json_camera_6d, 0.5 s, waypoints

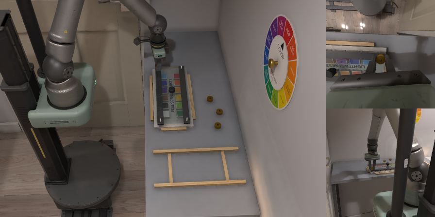R -22 -191 1567, 0 65 76, -18 -75 64, 24. Base. Camera 1103, 0 -66 -75
{"arm": {"position": [-0.022, -0.191, 1.567], "rotation": [-0.984, 0.135, -0.115, -0.177, -0.745, 0.643], "gripper": 0.024}, "base": [0.000, 0.000, 0.000]}

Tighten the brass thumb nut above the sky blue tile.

{"arm": {"position": [-0.022, -0.191, 1.567], "rotation": [-0.960, 0.211, -0.181, -0.279, -0.727, 0.627], "gripper": 0.039}, "base": [0.000, 0.000, 0.000]}
